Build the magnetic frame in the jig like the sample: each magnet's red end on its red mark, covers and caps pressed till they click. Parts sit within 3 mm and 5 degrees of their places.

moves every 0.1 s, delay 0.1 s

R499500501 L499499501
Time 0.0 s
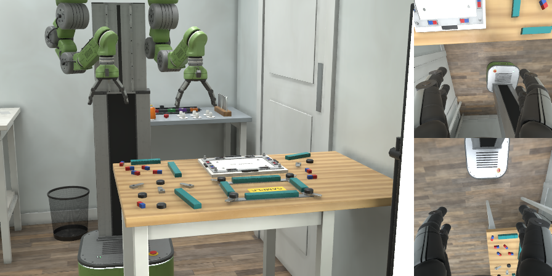C512 R399572793500600500599500516126t518426647i518574647m482574647r482426647e351537847 L489572777500600500401500484126t518574647i518426647m482426647r482574647e458535844

B503502501
B511508502
B521516504
B532524507
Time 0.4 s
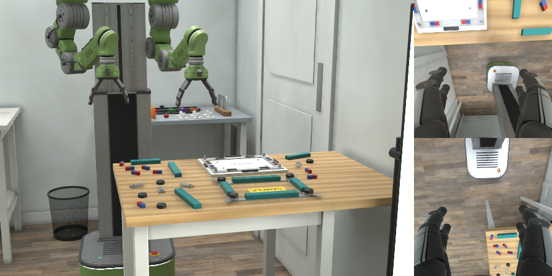C512 R400572791500600499599500517126t518426647i518574647m482574647r482426647e353537845 L490571776501600500401501484126t518574647i518426647m482426647r482574647e460534842

R506501496 L506504496 B540530509
B546535510
B549537510
B551538511
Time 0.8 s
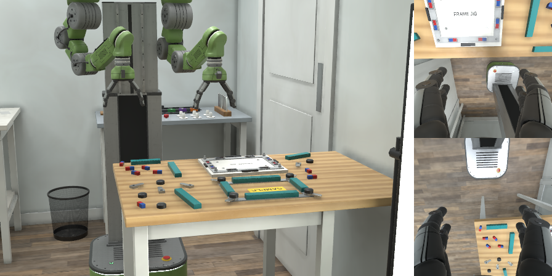C512 R420572775500600500598500519126t518426647i518574647m482574647r482426647e368537830 L510572762500600500402500481126t518574647i518426647m482426647r482574647e475535830

B550537511
B546534510
B539529508
B532524507
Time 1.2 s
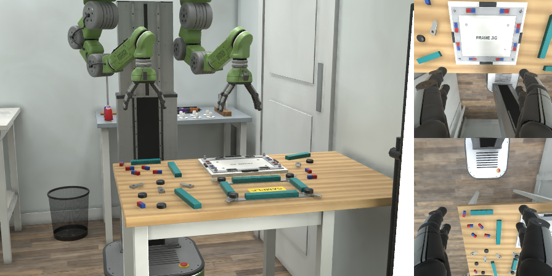C512 R442572758500600500597500522126t518426647i518574647m482574647r482426647e389537811 L533572748500600500402500478126t518574647i518426647m482426647r482574647e496534814

B523517505
B512509503
hold
hold
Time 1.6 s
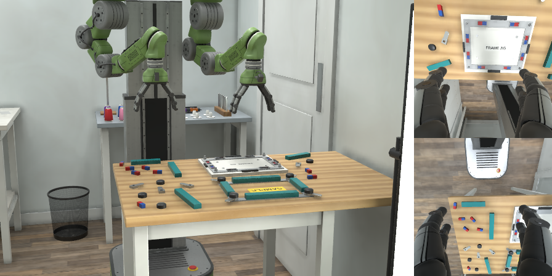C512 R452572751499600500597500524126t518426647i518574647m482574647r482426647e399537802 L543573742500600500403500477126t518574647i518426647m482426647r482574647e506534807

hold
hold
hold
hold
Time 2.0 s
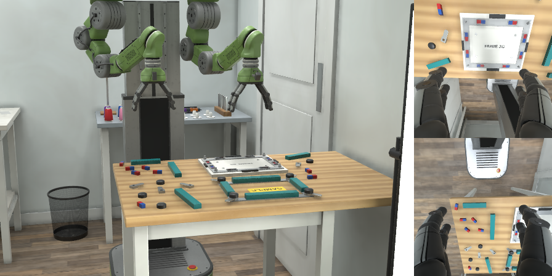C512 R450572752500600500597500524126t518426647i518574647m482574647r482426647e399537802 L541572743500600500403500477126t518574647i518426647m482426647r482574647e506534807

hold
hold
hold
R495500498500502500500 L495500501500501500500t500497500i500503500m500503500r500497500
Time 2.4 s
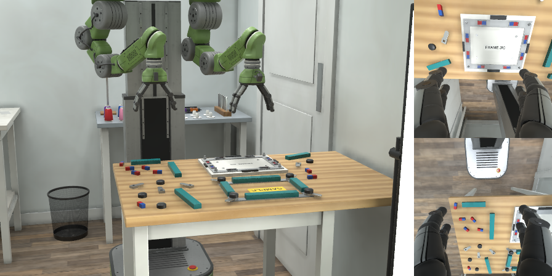C512 R451572751500600500597500524126t518426647i518574647m482574647r482426647e399537802 L542572743500600500403500477126t518574647i518426647m482426647r482574647e506534806

R492503491500505500500 L490503498500503500500t500492500i500509500m500509500r500491500
R483507479500512500500 L477509495501507499500t500488500i500512500m500512500r500488500
R472511467500519500500 L463514492501510499500t500489500i500511500m500511500r500489500
R462515460500524500500 L451518489501514499500t500492500i500511500m500511500r500489500
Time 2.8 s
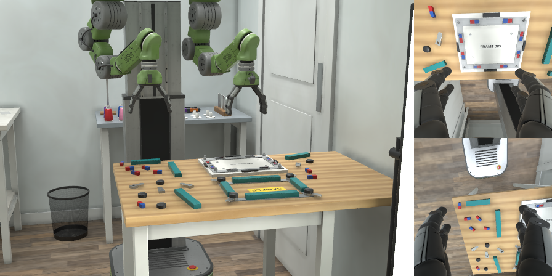C512 R445574745500600500599500511126t518426647i518574647m482574647r482426647e400538801 L535575741501600501401501484112t518564647i518436647m482436647r482564647e505536807

R455517459499528500500e504508494 L443520488502516499500t500494500i500511500m500511500r500489500e489514501
R451518462499530500500 L440521488502517499500t500495500i500511500m500511500r500489500
R450518466499530501500e502508489 L441521488502516500500t500495500i500511500m500511500r500489500e494506498
R450517472499530501500e501503493 L441521488502516500500t500493500i500511500m500511500r500489500e490504493
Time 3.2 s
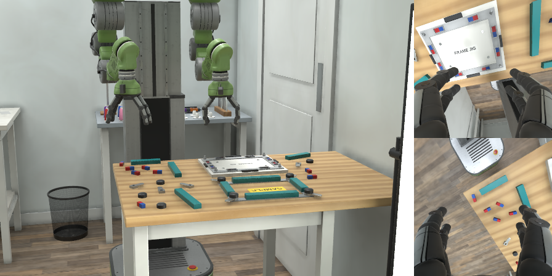C512 R426582728501600501595500470126t518426647i518574647m482574647r482426647e402542797 L511584736504600503400503507091t518556647i518449647m482449647r482551647e500541808

R449517477499530501500 L441521488502517500500t500492500i500511500m500511500r500489500
R448517483499530501500 L442522488502517501500t500491500i500511500m500511500r500490500
R446518487499531501500 L442522488502517501500t500491500i500505500m500505500r500495500
R445518493499530501500 L442521488502517501500t500491500i500504500m500504500r500496500
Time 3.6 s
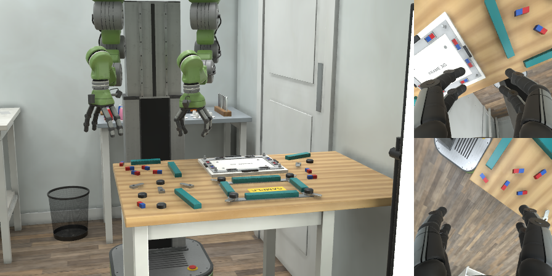C512 R404589718501600501573500431126t518426647i518574647m482574647r482426647e402545793 L486594730506600506405503532069t518546647i518461647m482461647r482539647e495543803

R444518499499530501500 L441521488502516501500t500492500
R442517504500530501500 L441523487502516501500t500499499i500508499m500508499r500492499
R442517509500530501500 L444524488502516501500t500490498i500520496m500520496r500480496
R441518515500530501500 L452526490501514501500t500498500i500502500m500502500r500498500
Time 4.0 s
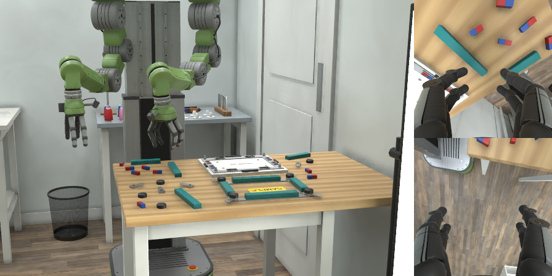C512 R383596717501600500541500409126t518426647i518574647m482574647r482426647e399551790 L463602726507599509414502551058t518538647i518464647m482464647r482536647e486544792

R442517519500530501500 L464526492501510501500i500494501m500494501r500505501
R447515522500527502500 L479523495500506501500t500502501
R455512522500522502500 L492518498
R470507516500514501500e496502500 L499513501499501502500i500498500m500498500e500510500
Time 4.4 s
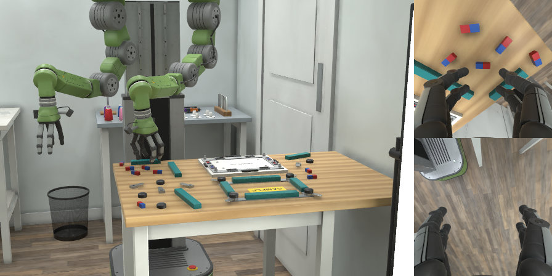C512 R356605725501600500495500400126t518426647i518574647m482574647r482426647e395555790 L447615722509599510424500565055t518536647i518465647m482465647r482534647e477545784

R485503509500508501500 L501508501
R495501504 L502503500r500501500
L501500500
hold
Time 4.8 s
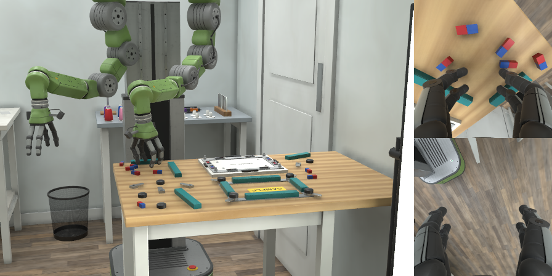C512 R349607729501600500484500401126t518426647i518574647m482574647r482426647e394556790 L447618722508599509424500565056t518536647i518464647m482464647r482535647e477547784

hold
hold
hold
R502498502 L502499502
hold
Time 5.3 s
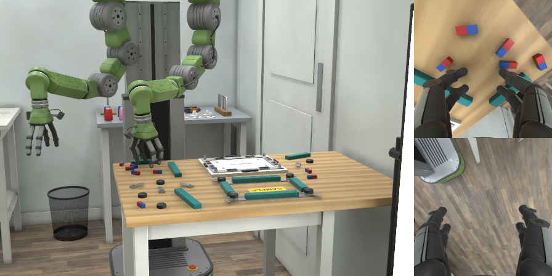C512 R349607729500600500484500401126t518426647i518574647m482574647r482426647e394556790 L447618722508599509424500565056t518536647i518464647m482464647r482536647e477547784

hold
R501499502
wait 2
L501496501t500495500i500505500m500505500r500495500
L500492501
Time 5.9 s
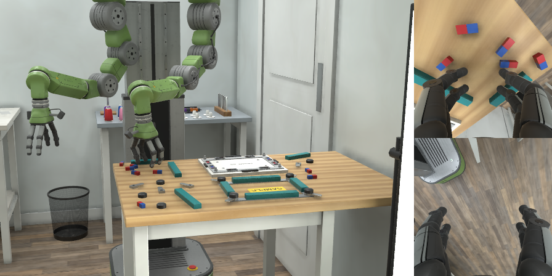C512 R349606729500600500484500401126t518426647i518574647m482574647r482426647e394555791 L447618722508599509424500565056t518536647i518464647m482464647r482536647e477547785

L499488502500500499500t500495500i500505500m500505500r500495500
L498485503501500499500t500495500i500505500m500505500r500495500
L492483505503500498500t500496499i500505499m500505499r500495499
L487483508504500496500t500487497i500518495m500518495r500482495
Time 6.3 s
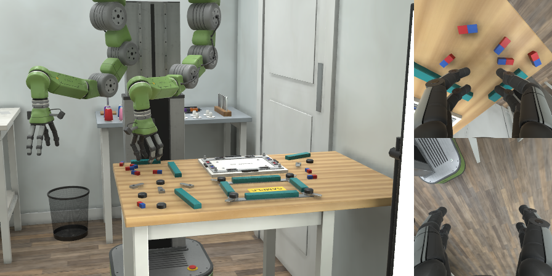C512 R350606729500600500484500401126t518426647i518574647m482574647r482426647e394555791 L446613722508599510424500565045t518530647i518469647m482469647r482531647e477546785

L483488509505501495500t500498499i500503499m500503499r500497499
L481495510506501495500t500491498i500513497m500513497r500487497
L483504510505501496500t500505501i500493502m500493502r500507502
L487512508504501497500t500504502i500494502m500494502r500506502
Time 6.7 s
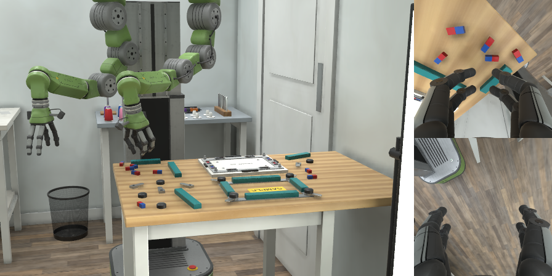C512 R349606729500600500484500401126t518426647i518574647m482574647r482426647e394555791 L439608726515597517425500566028t518523645i518479645m482479645r482521645e471540781

R501499501 L492516505
L497515502501500500500t500502501
L501512502
L501508502
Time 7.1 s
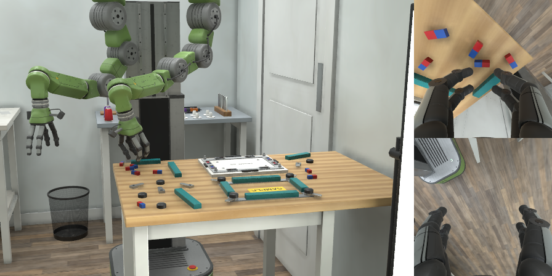C512 R349606729500600500484500401126t518426647i518574647m482574647r482426647e394555791 L435614728518596521425500567037t518527647i518474647m482474647r482526647e467539778

hold
hold
L501500501
hold
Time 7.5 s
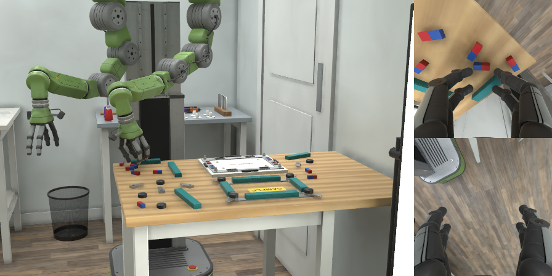C512 R349606729500600500484500401126t518426647i518574647m482574647r482426647e394555791 L435617728518596521425500567037t518527647i518474647m482474647r482526647e467540778

hold
L501500501
L501502501500499500500
L501505501
L501506501
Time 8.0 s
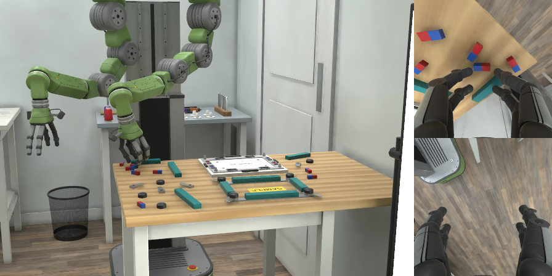C512 R349606729500600500484500401126t518426647i518574647m482574647r482426647e394555791 L436617728518596521425500566037t518527647i518474647m482474647r482526647e467540778

L500505501
L501504502
hold
hold
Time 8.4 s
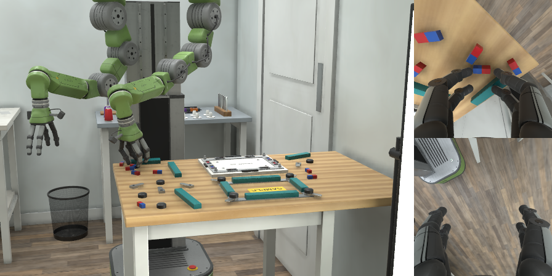C512 R350606729500600500484500401126t518426647i518574647m482574647r482426647e394555791 L435619728518596521425499566037t518527647i518473647m482474647r482525645e466541777

Lr500503502
hold
Lr500504502
hold
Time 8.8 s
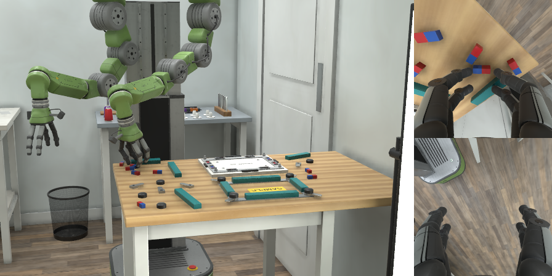C512 R349606729500600500484500401126t518426647i518574647m482574647r482426647e394556790 L435619728518596522425499566037t518527647i518473647m482474647r482525645e466540777

Lr500504502
hold
Lt500498500i500501500m500501500r500503502
L502505501t500495500i500505500m500505500r500497501
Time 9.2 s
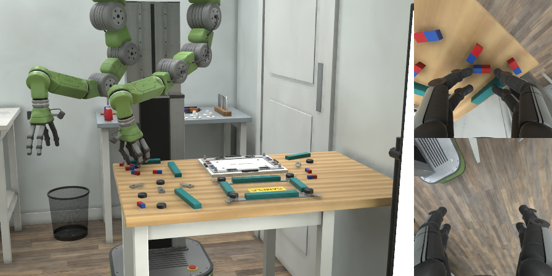C512 R350606729500600500484500401126t518426647i518574647m482574647r482426647e394556790 L435619728518596522425499566037t518527647i518473647m482474647r482526646e466540777

L503507500t500495500
L503508501t500496500i500505500m500505500
L504509502t500499500i500501500r500497501
Lt500498500i500502500r500503502
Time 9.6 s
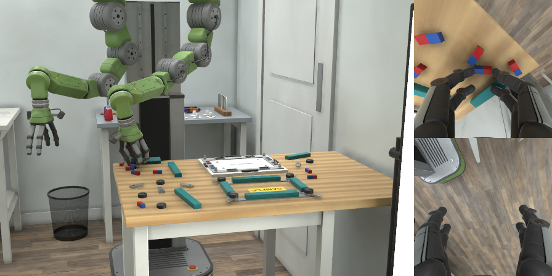C512 R349606729500600500484500401126t518426647i518574647m482574647r482426647e394556790 L435619727517596521425499566030t518523647i518477647m482477647r482523645e466540776

Lt500493498i500508498m500507498r500500501
L503502504t500488496i500514496m500513495r500495499
L503498504t500486495i500516494m500514494r500492498
L504490504500502499500t500488496i500516495m500509497r500494499
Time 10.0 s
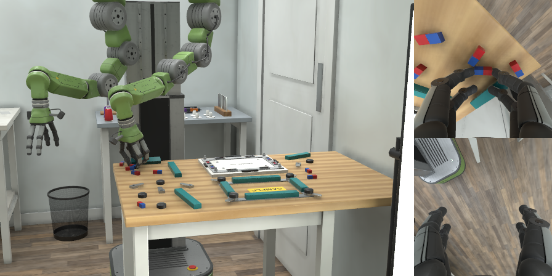C512 R349606729500600500484500401126t518426647i518574647m482574647r482426647e394556790 L436620727518596521425499566028t518522647i518478646m482484645r482517644e466541776

L507481503499505500500t500490497i500513496m500502500e505501508
L518477505500514500500t500492498i500511497m500497502r500501501e511505514
L531477508500525500500t500494498i500508498m500494502r500504501e518511521
Re499502499 L543481510500535500500t500495499i500506499m500493503r500506502
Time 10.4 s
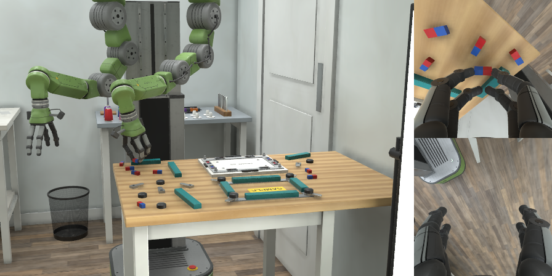C512 R349606729500600500484500401126t518426647i518574647m482574647r482426647e394555791 L440614728520596519432500573027t518521647i518478646m482492642r482512643e469542781

L551486511500541499500t500496499i500505499m500493502r500507502
L555492512501544499500t500497499i500505499m500494502
L556497512501546499500i500504499r500504501
L557500512500546499500
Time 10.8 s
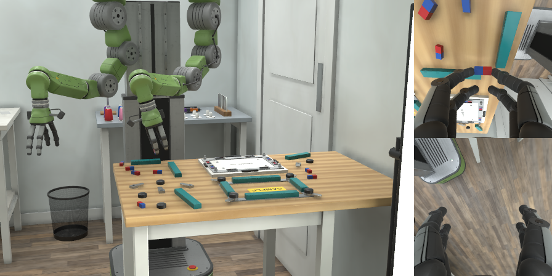C512 R350606729500600500484500401126t518426647i518574647m482574647r482426647e394556790 L460607732526596505482500598028t518522647i518477647m482484645r482519645e482551796

L556500512500545499500t500495499i500507499m500502500r500499500
L557500513500545499500t500493498i500510498m500505499r500496499
L557501512500546499500i500511497m500505498r500495498
L556501512499545499500t500494498i500509497m500502499r500498499
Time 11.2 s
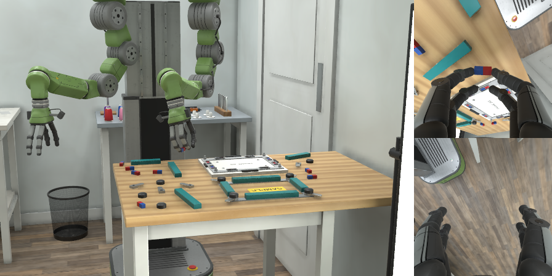C512 R349606729500600500484500401126t518426647i518574647m482574647r482426647e394556790 L484607737523596487548500588028t518521647i518477647m482484645r482519646e495560816

L555501512499544498500t500495499i500507498m500498501r500501501
L548504510500539498500t500496498i500505498m500496501r500504501
L539508508500532499500t500497499i500504499m500496501r500504501
L525510504499521499500m500497501
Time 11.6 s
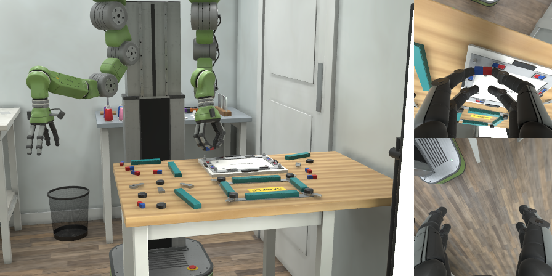C512 R350606729500600500484500401126t518426647i518574647m482574647r482426647e394556790 L506608741511596475591500542028t518522647i518478647m482485645r482518645e497563832

L512512502500510499500t500496499i500506498m500499500r500501500
L504510501500504499500t500492498i500511497m500505499r500495499
L501507501i500512497m500506498r500494499
L500505502
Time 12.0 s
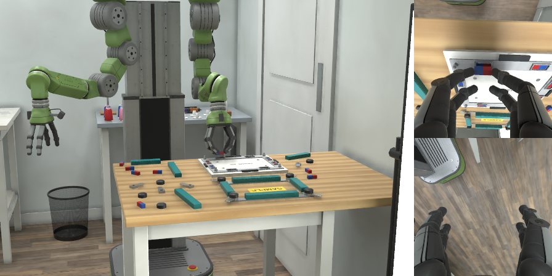C512 R350606729500600500484500401126t518426647i518574647m482574647r482426647e394556790 L513612742506596473597500523028t518521647i518477647m482483645r482520645e495564833

L500502501t500494498i500509497m500501499r500499499
Lt500495499i500507498m500497501r500503501
Lt500496499i500506499m500496502r500504501
Lt500497499i500504499m500495502r500505501
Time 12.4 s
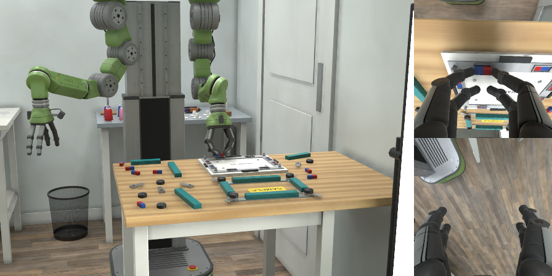C512 R350606729500600500484500401126t518426647i518574647m482574647r482426647e394556790 L513614742506596473597500523028t518521647i518478647m482488644r482515644e495564834

L501500501500499500500m500496501r500504501
L501501500t500497499i500504499
L501502500500499500500
L501502500t500496499i500506498m500501500r500499500
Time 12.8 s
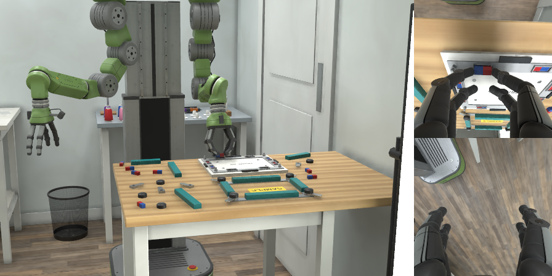C512 R350606729500600500484500401126t518426647i518574647m482574647r482426647e394556790 L513614742507596473597500524029t518522647i518477647m482482646r482521646e495564834

L500502500t500495499i500507498m500502499r500498499
L500502500i500508498m500503499r500497499
L500502501i500507498m500502499r500498499
Li500506498m500500501r500500501
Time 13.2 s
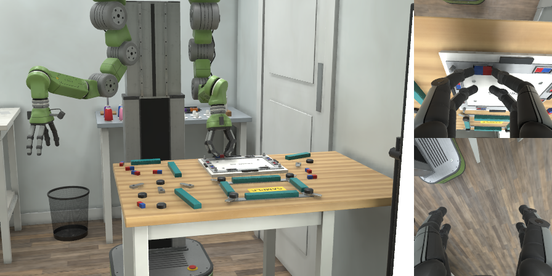C512 R350606729500600500484500401126t518426647i518574647m482574647r482426647e394556790 L513615741507596473597500524028t518521647i518477647m482483645r482519645e495564833

Lt500496499i500505499m500498501r500502501
Lt500497499i500504499
Lm500498500r500502500
Lt500498499i500504499m500498500r500502500
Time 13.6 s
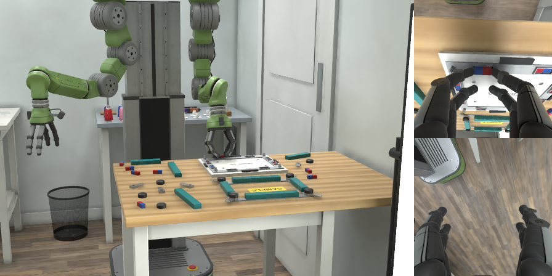C512 R350606729500600500484500401126t518426647i518574647m482574647r482426647e394556790 L513616741507596473597500524029t518521647i518477647m482483646r482520646e495564833

Li500503499
Lt500499500i500501500m500500501r500500501
L500501501t500500501i500499500m500501500r500499500
Lt500501500i500499500m500500499r500500499
Lt500502500i500498500m500499500r500501500
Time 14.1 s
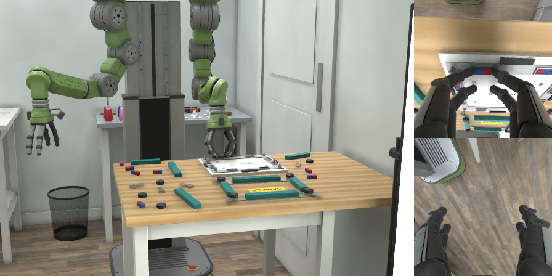C512 R350606729500600500484500401126t518426647i518574647m482574647r482426647e394556790 L513616741507596473597500524030t518523648i518476647m482482646r482521647e495564834

L500497501t500503499i500498500m500497500r500503500
L500494501t500504500i500496500m500495501r500505501
L500490500t500508499i500491499m500488500r500510500
L500487500t500511499i500489499m500485500r500513500
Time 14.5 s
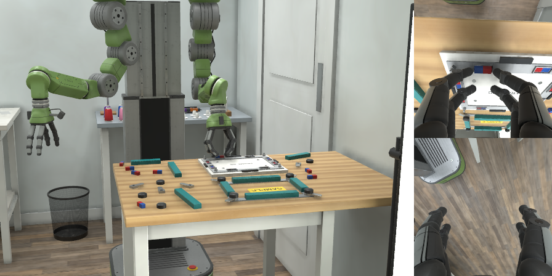C512 R350606729500600500484500401126t518426647i518574647m482574647r482426647e394556790 L513614742507596473597500524037t518526647i518473647m482479646r482524646e495564833

L493486497500502500500i500492499r500510500
L484487492501505499500t500505500i500496500
L472490485502509499500
L460494478502513499500
